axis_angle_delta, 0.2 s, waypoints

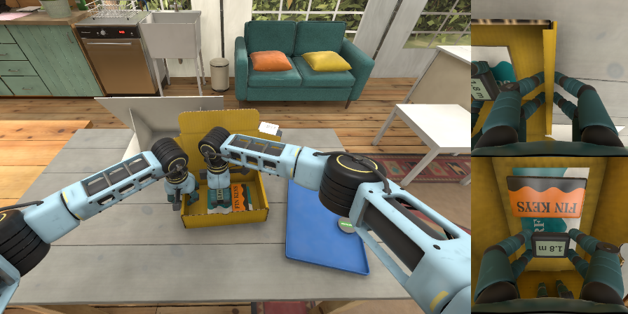R 510 11 827, -1 -1 -100, -100 0 1, 52, tips 18 -32 130, 19 36 131, -19 35 131, -19 -33 131. L 507 122 830, 14 0 -99, 0 100 0, 3, tips 19 9 131, 19 -10 131, -19 -10 131, -19 9 130. Base. Head -6 46. Camera 122 6 1393, 70 -8 -71, -10 -99 1

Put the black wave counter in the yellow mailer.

right position: 0.0 0.0 -2.2; rotation: 0.36 -0.93 0.01 0.5; gripper: 3.9; thumb: 0.0 0.1 0.0; index: 0.0 -0.3 0.0; middle: 0.0 -0.3 0.0; ring: 0.0 0.3 0.0
left position: -0.1 0.0 -0.1; rotation: 0.20 0.73 -0.65 0.1; gripper: 0.0; thumb: 0.0 -2.3 -1.2; index: 0.0 3.8 -2.9; middle: 0.0 3.8 -2.9; ring: 0.0 -3.7 -2.9
base: 0.0 0.0 0.0
